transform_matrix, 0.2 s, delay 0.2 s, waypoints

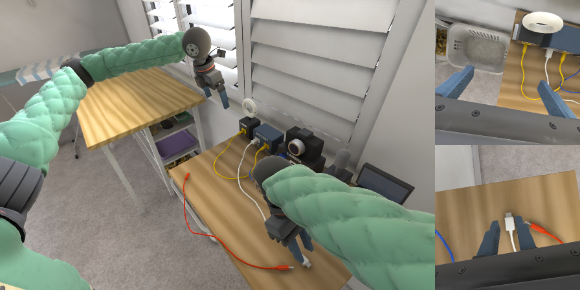R 661 24 42, 18 -43 -88, -92 -38 0, 28. L 627 545 201, 20 6 -98, 28 -96 0, 110. Camera 459 -151 575, 16 76 -64, 95 -30 -12
right matrix: 0.334 -0.925 0.183 0.661 -0.816 -0.381 -0.434 0.024 0.471 -0.004 -0.882 0.042; gripper: 0.028
left matrix: 0.939 0.281 0.201 0.627 0.274 -0.960 0.060 0.545 0.209 -0.001 -0.978 0.201; gripper: 0.110

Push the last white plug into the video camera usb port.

right matrix: 0.279 -0.949 0.148 0.658 -0.838 -0.315 -0.444 0.028 0.468 0.000 -0.884 0.022
left matrix: 0.938 0.282 0.202 0.626 0.276 -0.959 0.060 0.545 0.211 -0.001 -0.978 0.202
